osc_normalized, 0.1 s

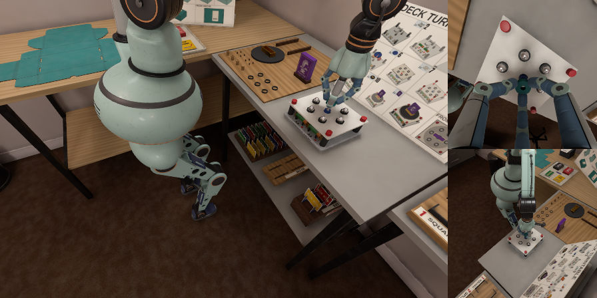R 352 -327 898, 0 0 -100, 2 -100 0, 21, tips 0 -18 146, 17 9 147, -16 10 146. Base. Camera -160 -632 1278, 30 56 -77, 89 -45 2

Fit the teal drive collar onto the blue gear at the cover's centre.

[0.000, 0.000, 0.000, 0.000, 0.000, 0.000, 0.91, 0.000, 0.000, 0.000, 0.000, 0.000, 0.000, 0.000, 0.000, 0.000, 0.000, 0.000, 0.000]
